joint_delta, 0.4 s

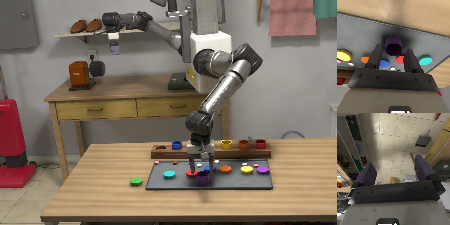R joints 125 51 -101 109 -64 98 -123, 453 -251 330, 0 0 -100, 0 -100 0, 94. L joints 26 110 -65 81 117 -59 42, 237 768 63, 0 0 -100, 96 -29 0, 55. Torso joints 341. Base. Camera 546 2113 763, -14 -93 -33, -98 18 -8

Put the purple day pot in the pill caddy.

L499495491502497513503494 B500500500
